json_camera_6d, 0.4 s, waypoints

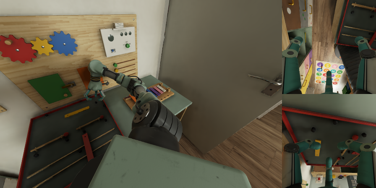R -338 37 695, -23 86 45, 27 50 -82, 48, tips 0 -32 133, 28 16 133, -28 16 133. L -565 257 159, 0 75 66, 27 -64 72, 142, tips 0 82 147, 71 -41 147, -71 -41 147. Base. Head -75 41. Camera 590, 0 -75 -66
{"right": {"position": [-0.338, 0.037, 0.695], "rotation": [0.934, 0.069, 0.350, 0.271, 0.502, -0.821], "gripper": 0.048, "thumb": [0.000, -0.032, 0.133], "index": [0.028, 0.016, 0.133], "middle": [-0.028, 0.016, 0.133]}, "left": {"position": [-0.565, 0.257, 0.159], "rotation": [-0.964, -0.178, 0.197, 0.266, -0.637, 0.723], "gripper": 0.142, "thumb": [0.000, 0.082, 0.147], "index": [0.071, -0.041, 0.147], "middle": [-0.071, -0.041, 0.147]}, "base": [0.000, 0.000, 0.000], "head": [-1.301, 0.723]}

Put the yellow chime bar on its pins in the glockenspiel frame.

{"right": {"position": [-0.472, 0.078, 0.665], "rotation": [0.851, -0.334, 0.405, 0.524, 0.563, -0.639], "gripper": 0.048, "thumb": [0.000, -0.032, 0.133], "index": [0.027, 0.016, 0.133], "middle": [-0.027, 0.016, 0.133]}, "left": {"position": [-0.565, 0.257, 0.159], "rotation": [-0.964, -0.177, 0.198, 0.266, -0.638, 0.723], "gripper": 0.142, "thumb": [0.000, 0.082, 0.147], "index": [0.071, -0.041, 0.147], "middle": [-0.071, -0.041, 0.147]}, "base": [0.000, 0.000, 0.000], "head": [-1.299, 0.724]}
